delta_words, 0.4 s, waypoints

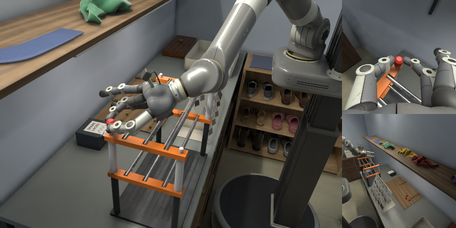R -130 444 640, -88 44 -18, -25 -10 96, 19, tips 0 -23 176, 30 97 175, 0 19 178, -30 107 171. Base. Camera 820, 3 54 84, 100 -5 0

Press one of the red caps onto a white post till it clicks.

R down 19 tipaway 0 close 15t500504499i500499500m500493498r500501499
